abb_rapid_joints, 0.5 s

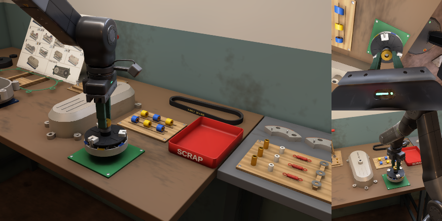R joints 15 36 93 0 51 -101, 490 -185 111, 0 0 -100, -100 7 0, 31. Torso joints 489. Camera -243 -365 497, 90 3 -43, 4 -100 2
MoveAbsJ [15.2,35.8,92.6,-0.1,51.5,-100.8], vmax, fine, tool0;
g_MoveTo 30.9;
Set_torso [488.7];

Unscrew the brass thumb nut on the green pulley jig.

MoveAbsJ [15.4,35.8,92.5,0.1,51.7,-149.5], vmax, fine, tool0;
g_MoveTo 45.9;
